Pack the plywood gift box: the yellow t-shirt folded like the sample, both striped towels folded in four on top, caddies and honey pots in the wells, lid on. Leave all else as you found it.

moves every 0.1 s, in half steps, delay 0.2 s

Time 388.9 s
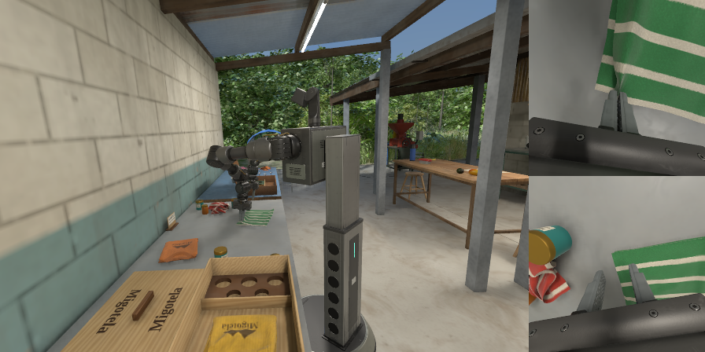C511 R467631695484599500597515480037e534536690 L457645626483598507596518480002e436537588

L494486501504500522500
L496490502502500518500
L498492502503500512500
L498496500501500508500
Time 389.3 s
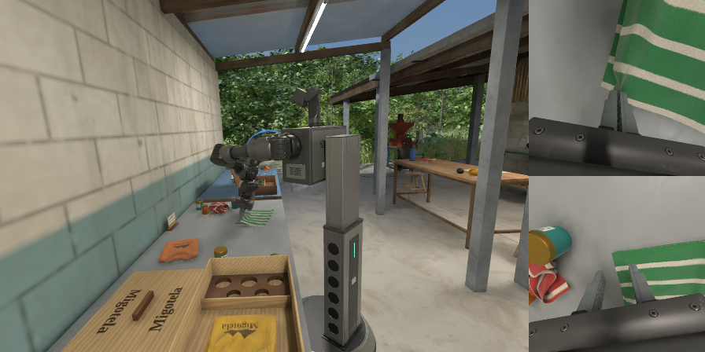C511 R467631695484599500597515480037e534536690 L455642627467594510592534481002e440536594

hold
hold
hold
hold
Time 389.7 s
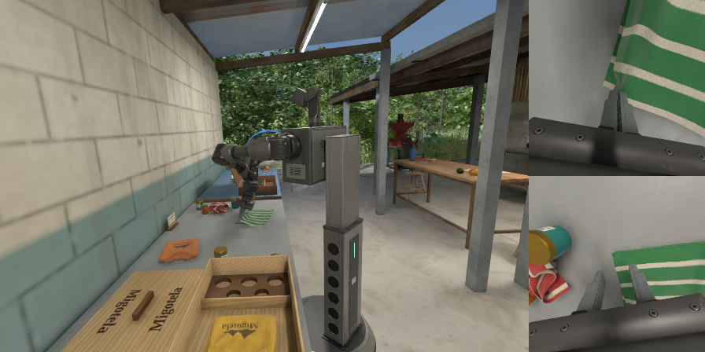C511 R467631695484599500597515480037e534536690 L455641627464593510591538481002e441536596

L496498502500500500521
L492494501500500500539
L488482501500500496500
L488472499499500492500
L492460495498500484500
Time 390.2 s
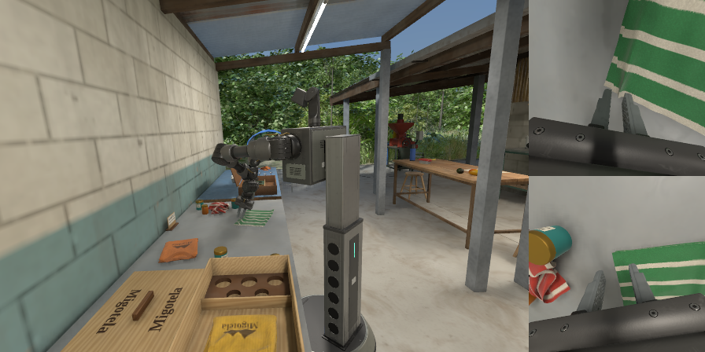C511 R467631695484599500597515480037e534536690 L454640627465593510591537481032e440535594

L499454490494500475500
L503448488495500469500
L505452488495502469500
L503468492496502480500
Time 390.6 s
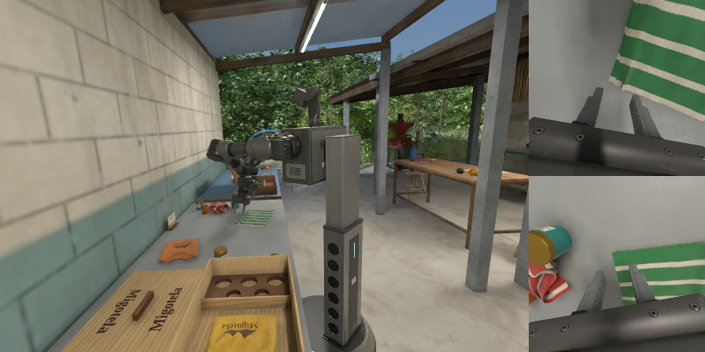C511 R467631695484599500597515480037e534536690 L453632626478597508595523481041e434527586

hold
hold
L500500502500498500500
L500500500
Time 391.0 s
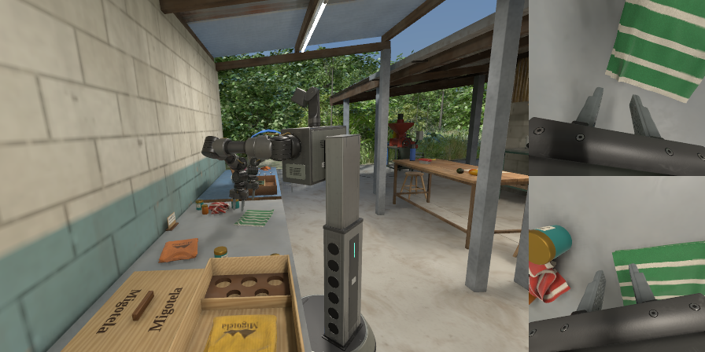C511 R467631695484599500597515480037e534536690 L453627625487599506597514479041e431524581

hold
R504500496500502500500 L500500502500504500500
R513500489498510500500 L497500508500510498500
R526498482498518498500 L495500516500520498500e502496504
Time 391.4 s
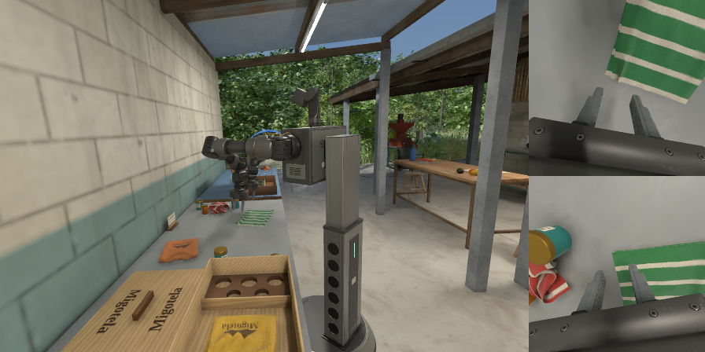C511 R467631695484599500597515480037e534536690 L453627625487599506597514479041e431524581

R537496471496528498500 L492502521500528496500e502490502
R543496466496534498500 L492502525500534496500e503494506
R546496464496536498500 L492502525498536496500
R544494464496536496500 L491498527498538496500
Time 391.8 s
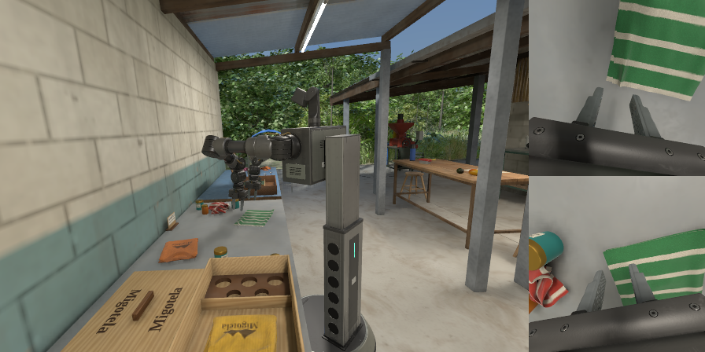C511 R474630690486599500592514464037e539536696 L452628628491599508593511464041e432523581

R546498464496536496500 L492502525500536496500
R544498464496536496503e517502516 L490502525500536496500
R544496464496534498500 L490502525500536496500
R544496464496536498500 L489502527498536496500
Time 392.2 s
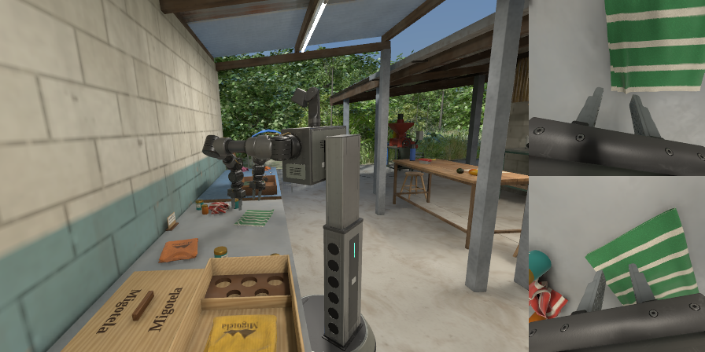C511 R482630683488599501581511442039e543536700 L450628633496600509581509442041e432523582

R548498464494536497500 L490502525498536496500
R544498464494536495500 L492502525498536496500
R540500464494536495500 L494504526500536496500
R528504462496536496500 L502506526500536498497
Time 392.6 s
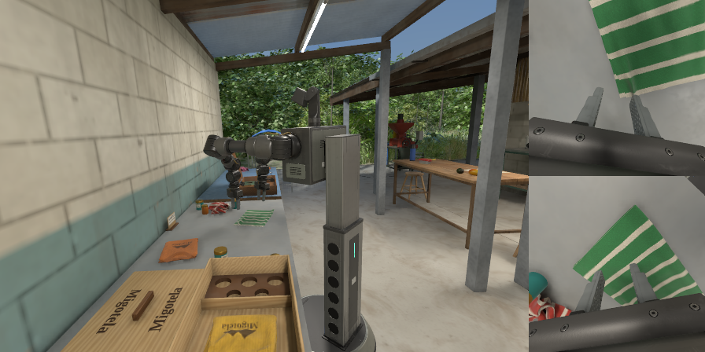C511 R491629677490599501565507424040e547538703 L448629639501600508565506424041e434523585

R518510463498536498500 L510510525498534500500
R509514465498536498500e483510484 L516514526498536500500
R505516464498536498500e480500482 L519516528498536502500
R503514466498536498500e478498480 L519516528498536502500e523516534
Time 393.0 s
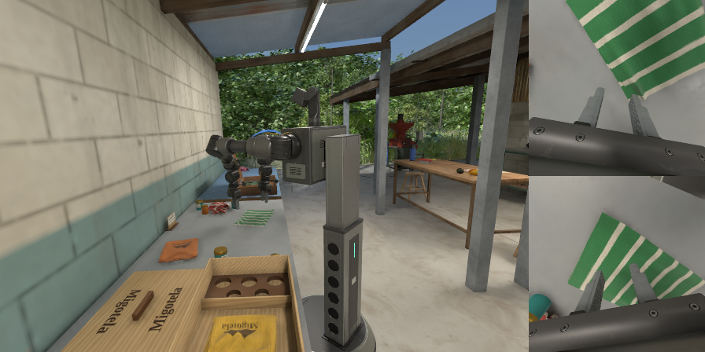C511 R495631669492600501545505411040e546541702 L449630644504600507545504411038e437524590

R503514466498536498500e482508480 L519516528498536502500e523518532
R503516464498536498500e480512478 L520516526498536500500
R503518464498536498500e482506480 L520516526498536502500
R501516466498536498500e480502478 L520516526498536502500
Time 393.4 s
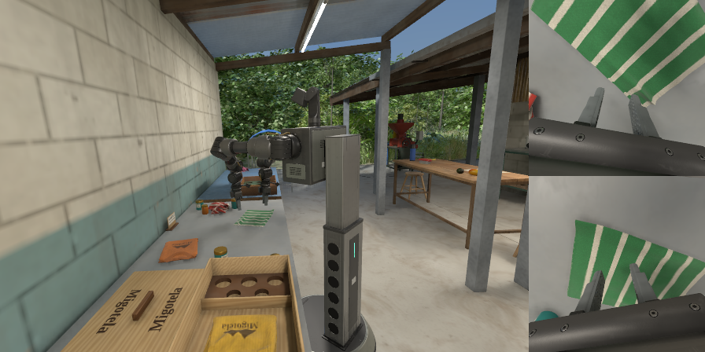C511 R495634663494600502521503402040e542542698 L453634649505600504521503402038e442527597

R503514468498536498500e484508480 L520516526498536502500e527520531
R503516464498536498500 L520516526498536502500e527524531
R503516464498536498500 L520516526498536502500e529522529
R501514466498532500500 L518514526498532502500e529522529
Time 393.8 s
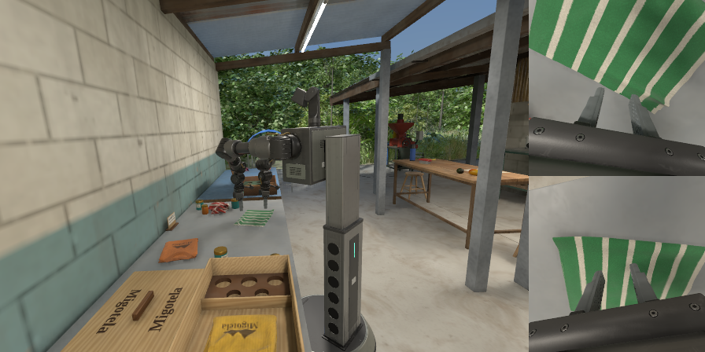C511 R496637656495600502497502400040e538544694 L457637654504600501497501400038e447530604

R502512474498528500500 L516512522498528500500e524522520
R502510478498522500500 L512508517498522500500
R502508484498518498500 L509506513500516500500
R499504490 L505504507500510502500
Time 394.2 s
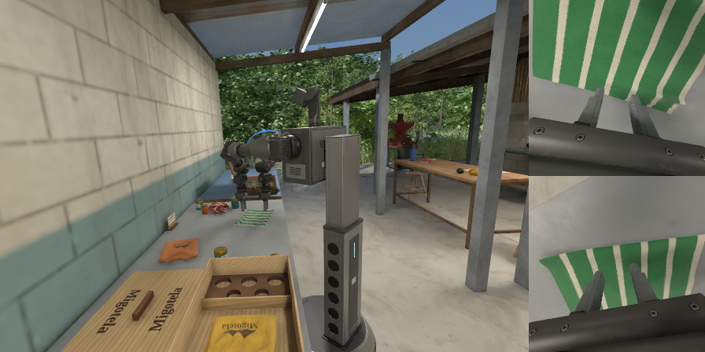C511 R496639651496600501478500402040e537547690 L460639658504600499478500403038e452534608

R500502496500504500500
L500500502500502500500
hold
hold
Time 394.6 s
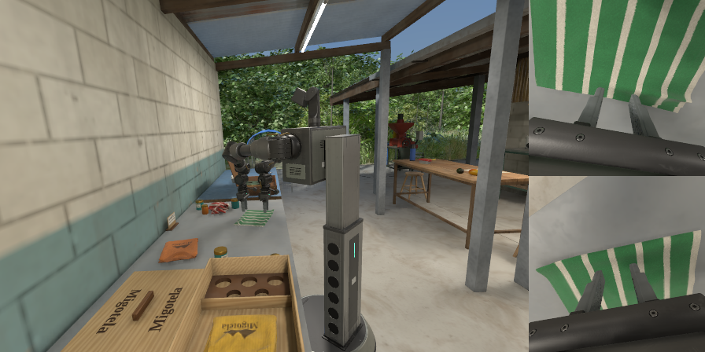C511 R496640649497600501473500404040e536548690 L460640659504600499473500404038e454534610

R500506500 L500506500
R498514500500502498500 L498514500500500502500
R496522502 L496524502502500502500
R494528501498502498500 L496530504502500502500
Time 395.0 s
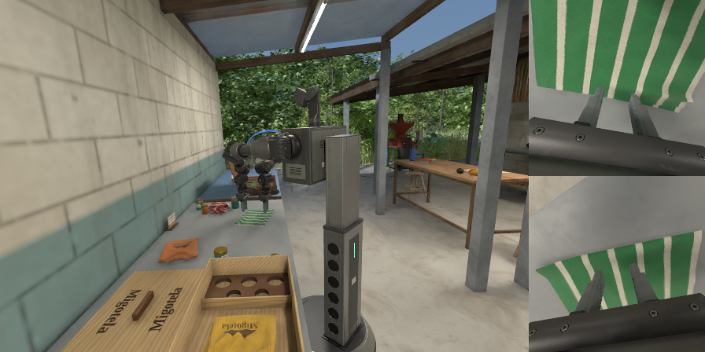C511 R496641649497600501473500404040e536549689 L460641659503600499473500404038e454535610

R494532501498500498500 L496534502502500502500e504538498
R496534502 L498534502e506538497
R500530500 L498530500500500502500
R500524500 L498524500
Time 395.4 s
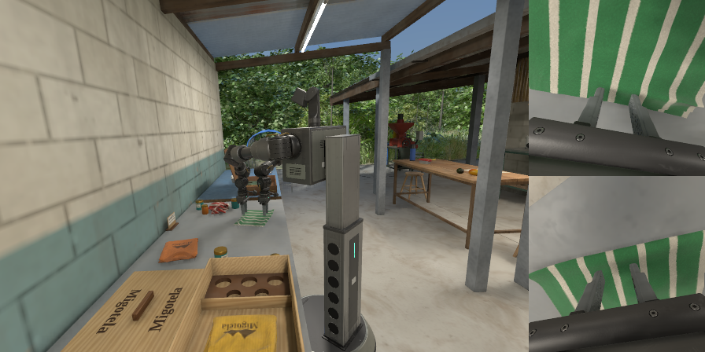C511 R495647650499600500473500404040e536553687 L459647660502600500473500404038e455542610

R500516500500500500500 L502518498500500502500
R500512500 L500512500
hold
R500502500 L500502500
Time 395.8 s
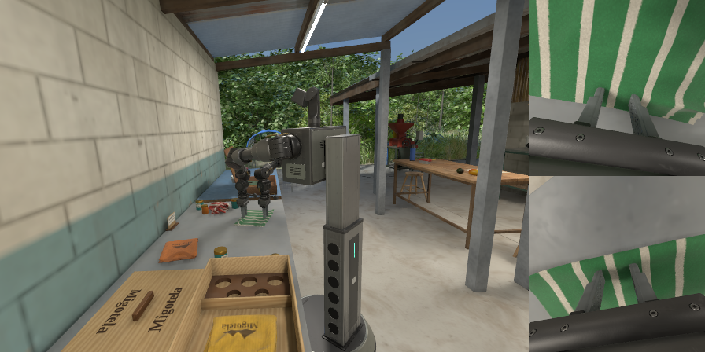C511 R495651650499600500473500404040e536555686 L459651660501600500473500404038e457545610

R500500500500500500497
hold
hold
hold
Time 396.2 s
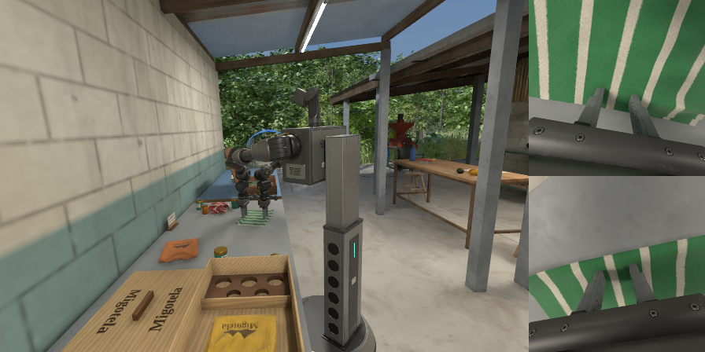C511 R495651650499600500473500404037e536556686 L459651660501600500473500404038e457545610

hold
R500502500 L500502500
R500504500500500500503 L500504500
R502506500 L500506500
R500506500 L500506500
R500506500500500500497 L500508500
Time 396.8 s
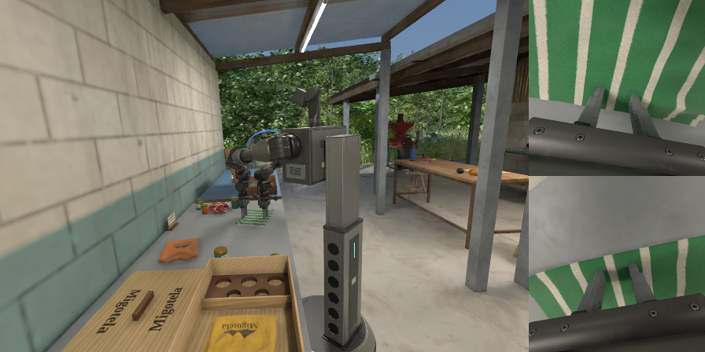C511 R495652650499600500473500404040e536556686 L459652660501600500473500404038e457545611

R500508500
R500508500500500498494 L500506500500500500493
hold
L500508500
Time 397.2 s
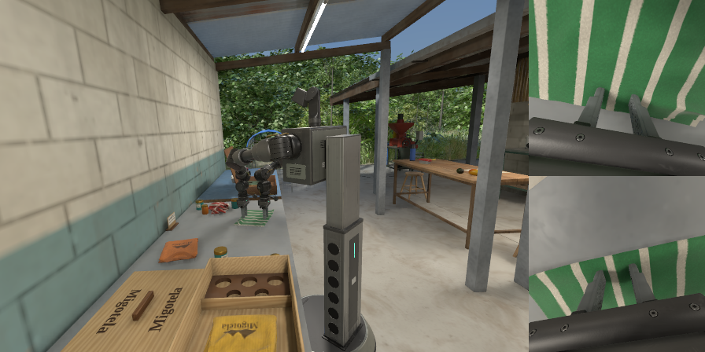C511 R495652650499600500473500404032e536556686 L459652660501600500473500404037e457546611

R500506502
R500506502500500500494 L500508500500500500493
L500506500
hold
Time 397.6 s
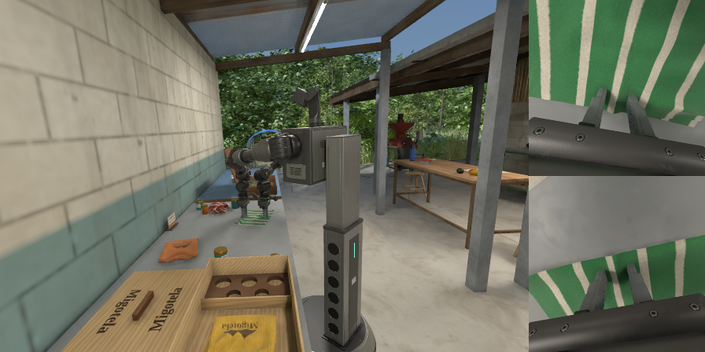C511 R495652650499600500473500404026e536556685 L459652660500600500473500404025e457546611

hold
R500506502500502500493 L500508500500500498494
hold
R500506502500500500500
hold
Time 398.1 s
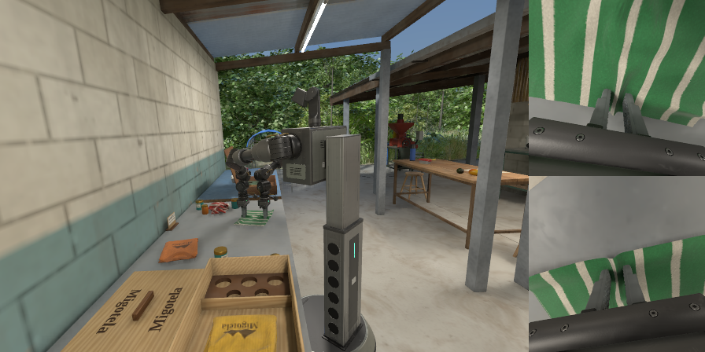C511 R495652650499600500472500404020e536556686 L459652660501600500473500404020e457545610

R500508502500500500493 L500506500500500500493
hold
R502506502 L500508500
hold
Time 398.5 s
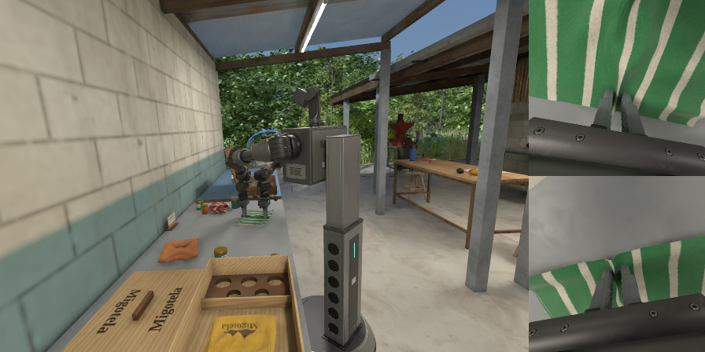C511 R495652650499600500473500404014e536556686 L459652660500600500473501404013e457545610

R500506502500500500495 L500508500498500500495
hold
hold
R500508502
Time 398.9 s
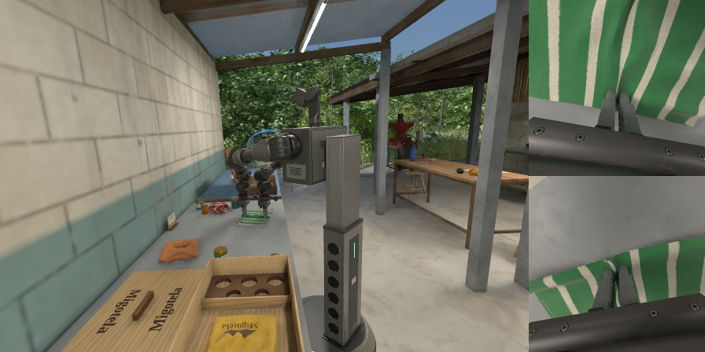C511 R495652650499600500473500404009e536556686 L459652660500600500473500404007e457546611

L500506500500500498495
hold
R500506502 L500508500
hold
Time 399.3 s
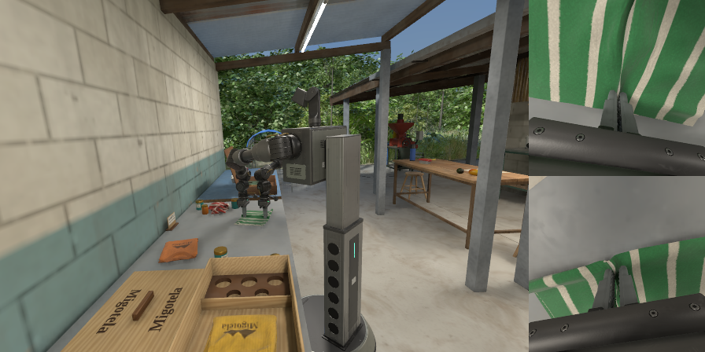C511 R495652650499600500473500404009e536557686 L459652660501600500473500404002e457546611

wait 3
R500508502
hold
hold
R500506502
hold
hold
R502508502
hold
L500506500
R500506502
L498508500
hold
R500508502
hold
hold
R500506502
hold
hold
R502508502
hold
hold
R500506502
hold
R500508502
hold
L500506500
hold
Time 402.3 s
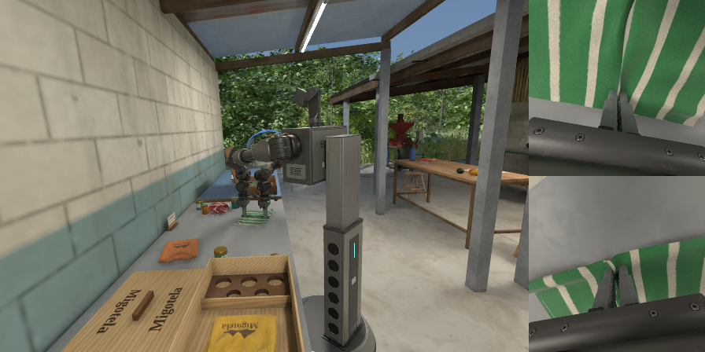C511 R495652650499600500473500404009e536557686 L459652660501600500473500404002e457546610

R500506502 L500508500
hold
hold
hold
R500508502
hold
hold
R500506502
hold
hold
R500508502
hold
hold
R500506502
hold
hold
R502508502
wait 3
R500504504500500498500 L498504500
R500502504 L498502500
R500500504 L498500500
R500498502500500500495 L498498500500502500500
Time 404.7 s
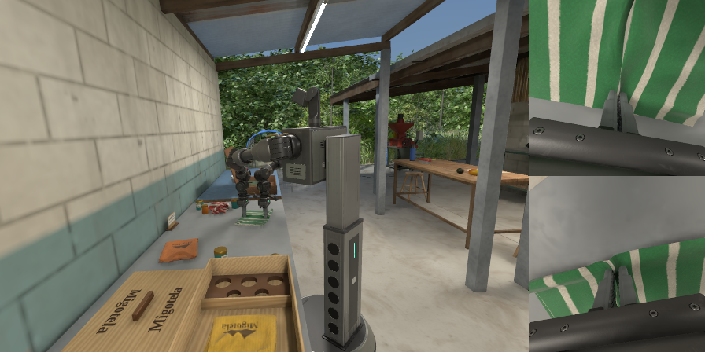C511 R495652650500600500473500404008e536557686 L459652660501600500473500404002e457545610

R500496502 L500496500
R500494502 L500494500
R500492500 L500494498
R500494500 L500494498
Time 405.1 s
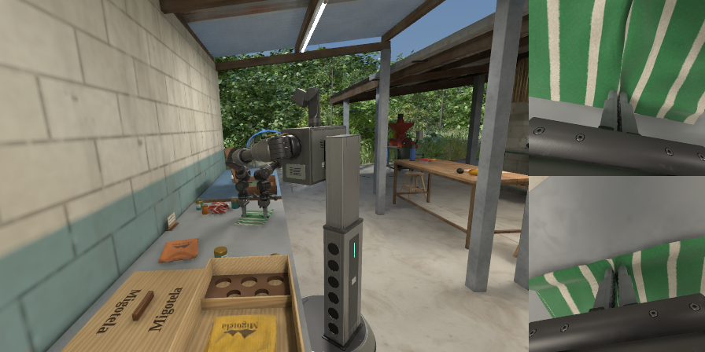C511 R495651650500600500473500404007e536556686 L459651660501600500472500404002e457545610

R500496500
hold
hold
hold
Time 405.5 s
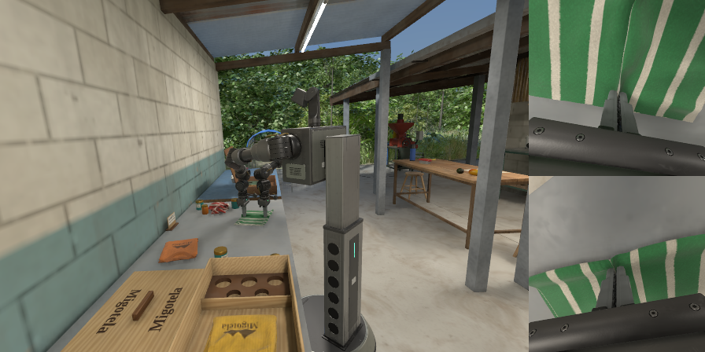C511 R495650650500600500473500404002e536555686 L459650660501600500472500404002e456544610

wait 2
R500494498 L500494500
R500488498 L500488500
R500478498 L500478500
R502474500502500500500 L500472500
R502470500 L500468500498498498500
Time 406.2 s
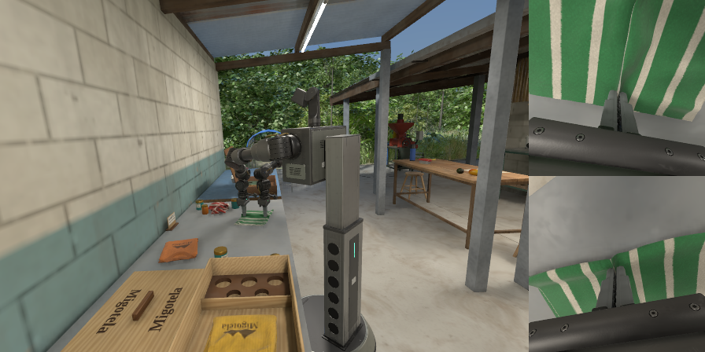C511 R495649650499600500473500404002e536554687 L459649660501600500472500404002e455543610

R500468500 L502468500
R498468498e495472506 L500468500
R500470498e493464505 L500470500
R500474498e494466503 L500474500
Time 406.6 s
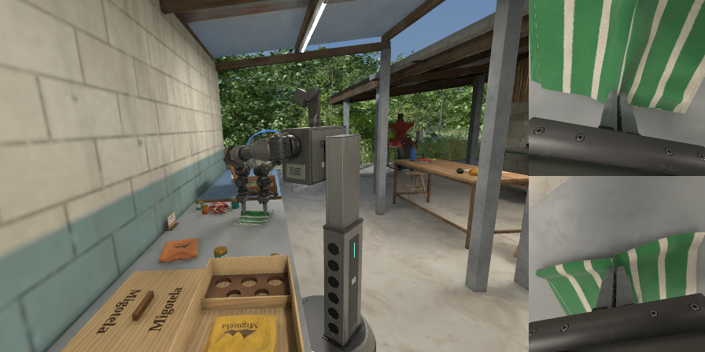C511 R495643650499600501473501404002e536550688 L459643660502600499473500404002e454538609

R500478498500500500500e496470504 L502476500
R500484498 L500484500
R500488500 L500490500
L500494500
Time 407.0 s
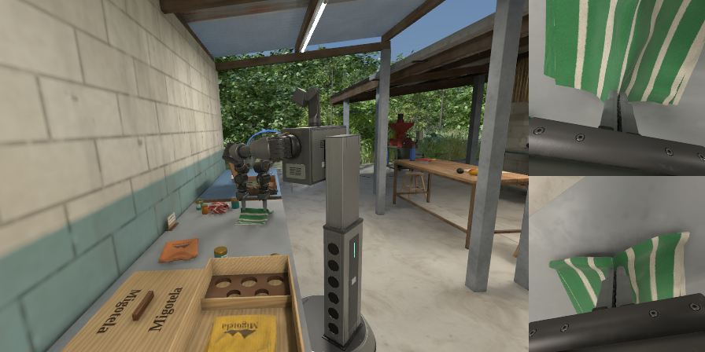C511 R495638650499600501473500404002e534545688 L459638660502600499473500404002e453535609

hold
hold
hold
R502504500 L500506500
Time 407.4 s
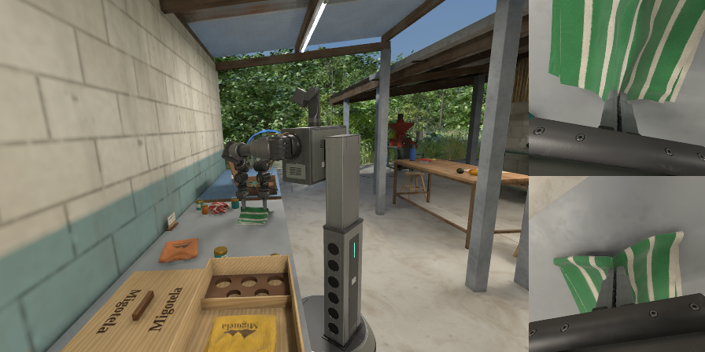C511 R495637650499600501473500404002e534544688 L459637660502600499473500404002e453534609

R502510500 L500510500
R500518500 L500518500
R500524500500500502500 L500522500
R500526498 L500528498
R502526500 L502528498
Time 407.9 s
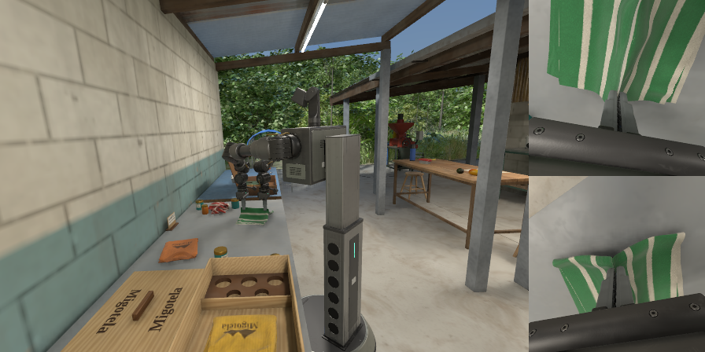C511 R495639650499600501473501404002e534545688 L459639660502600499473500404002e453536609

R500526500 L502526500
R500526500 L502526500502500502500
R500526498 L500526500
R500526500 L500526500
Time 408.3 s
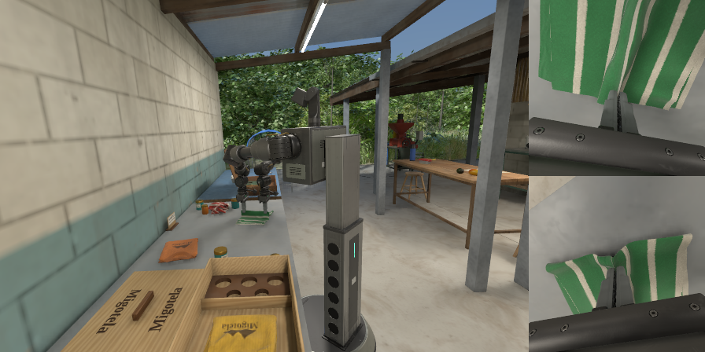C511 R495645650498600501473500404002e535550687 L459644660502600499473500404002e455541610

R500522500 L500522500
R500518500 L500518500
R500514500 L500514500
R502512498 L500512500
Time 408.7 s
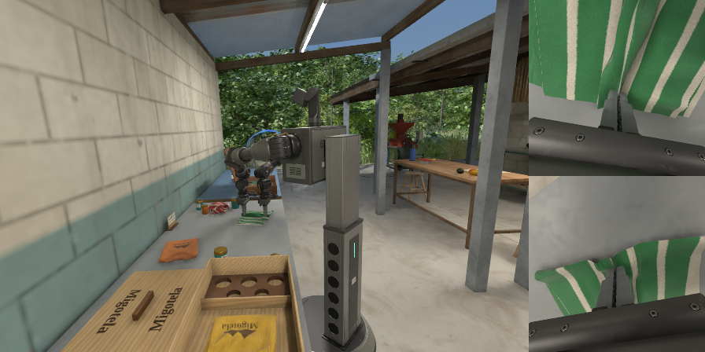C511 R495649650498600501473500404002e535553686 L459649660501600500473500404002e456544610

hold
hold
hold
hold
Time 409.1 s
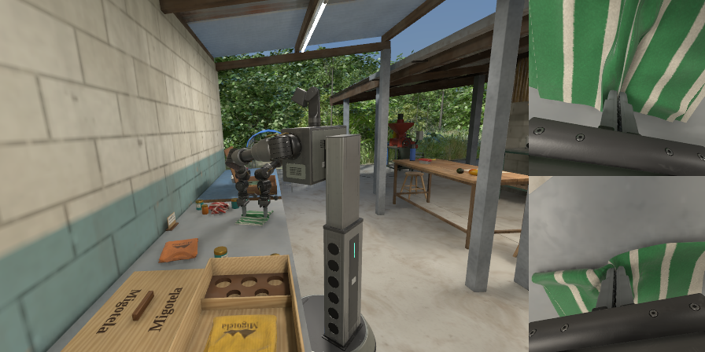C511 R495651650498600501473500404002e535554686 L459651660501600500473500404002e456545610

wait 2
R498502502 L500502500
hold
R500502500498500500510 L500502500500500500510
R500502500498500500507 L500502500500500500507
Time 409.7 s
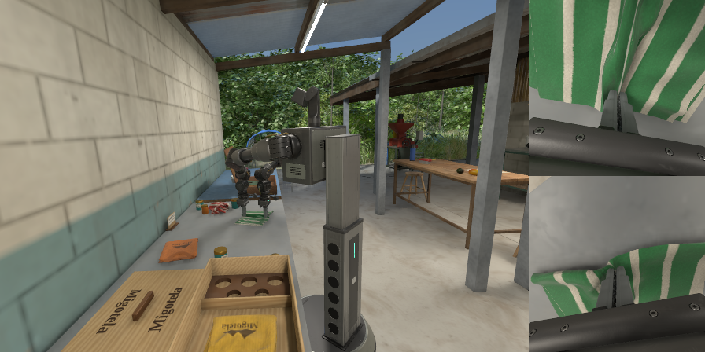C511 R495651650498600501473500404002e535554686 L459651660501600500473500404002e456545610

hold
R500500500
hold
hold
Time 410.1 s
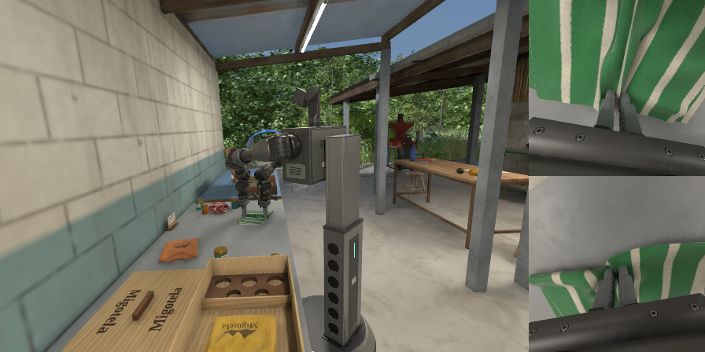C511 R495651650498600500473499404008e536554686 L459651660501600500473500404009e456545610

R500500500500500500510 L500498500500500500509
R500502500 L500500500
hold
R502504500 L500502500
R500502500502500500509 L500502500500500500510
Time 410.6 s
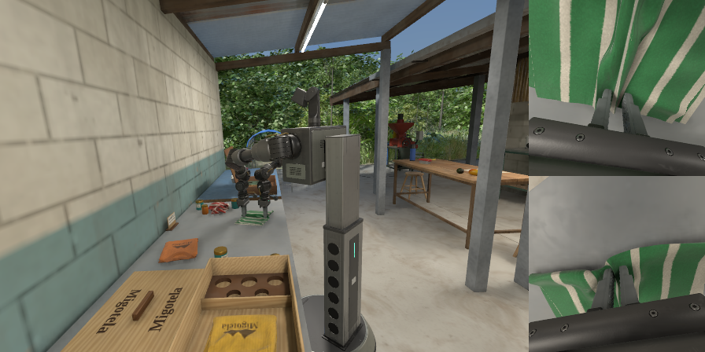C511 R495651650498600500473499404018e536554686 L459651660501600500473500404018e456545610

R500504500 L502504500
R500502500500500500510 L500504500500500500509
L500504500
R500502500500500500509 L500502500500500500509
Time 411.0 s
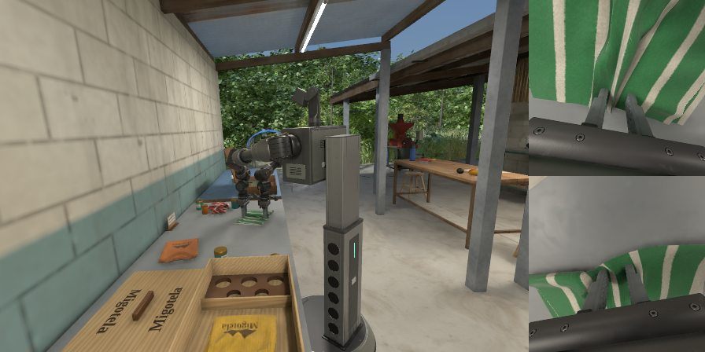C511 R495652650498600501473500404037e535555686 L459651660501600500473500404037e457546610

L500502500
R500502500
hold
hold
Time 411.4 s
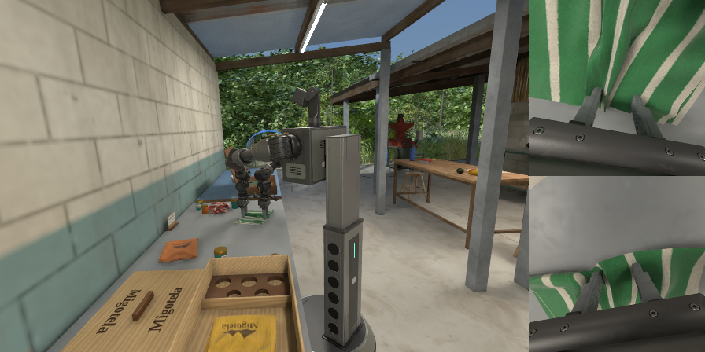C511 R495652650498600501473500404046e535555686 L459651660501600500473500404046e457546610

R500490502 L500490500498500500500
R500476502498500500497 L500476500498500500497
R500456504 L500458504498500498500
R504442504500500502500 L499446506
R505434507 L499434508498500496500
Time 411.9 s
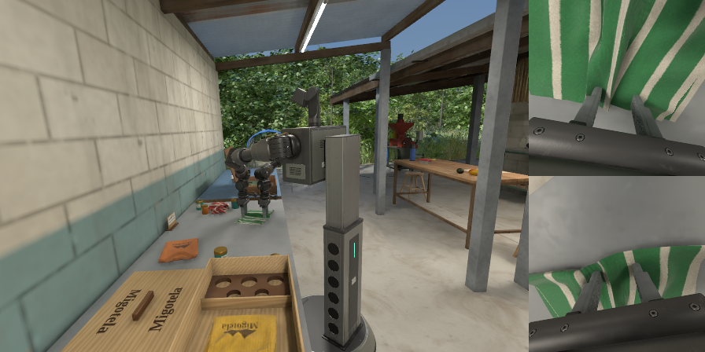C511 R495648650498600500473499404046e536552687 L459648660501600499473500404043e456543610

R505436507502500502500 L501436508
R505444509502500502500 L501442508498500496500
R503454506502500502497e504462516 L499454508498502496497
R503464506500500502500e503466512 L499464506
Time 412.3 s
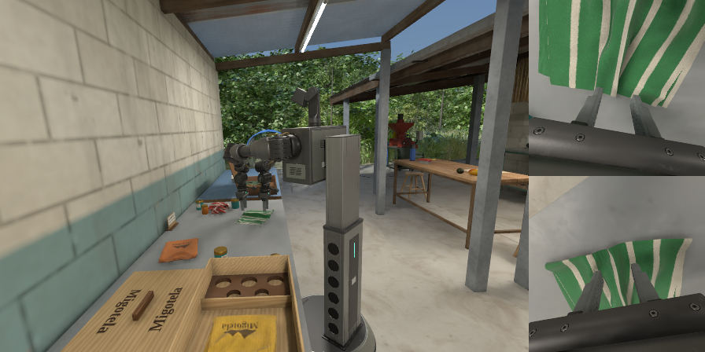C511 R496636651496600501473500404043e537545691 L459636662503600499473500404043e454535610

R502476502500500502500e497466506 L500476504
R502488502e498480502 L500488502
R502496500e498492500
hold
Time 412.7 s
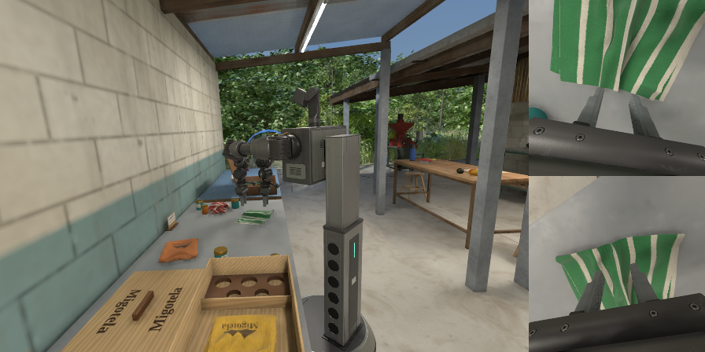C511 R497631652495600501473500404040e537539693 L459630663505600498472500404040e454531610

hold
hold
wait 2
B504500496
B516500484
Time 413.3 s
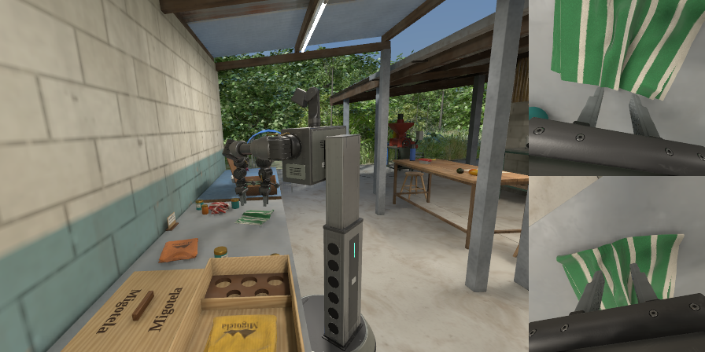C511 R497630652495600501473500404040e537539693 L459630663505600498472499404040e454531610

B531499468
R497504508 L499504508 B542498457
B543498457
B534499467
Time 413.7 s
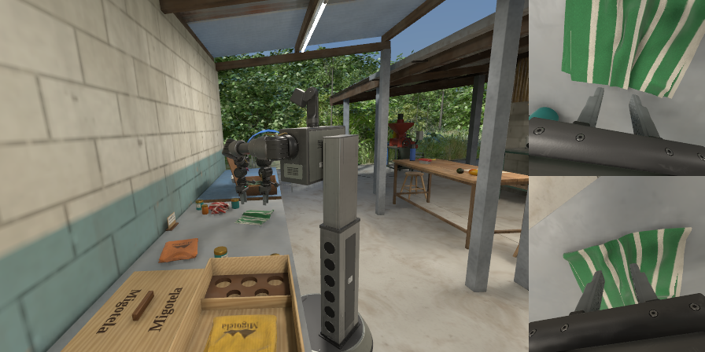C511 R496630662495600502467500406040e539539704 L459629675505600499466500406040e449531628

B519500482
L503490484
hold
L510490479
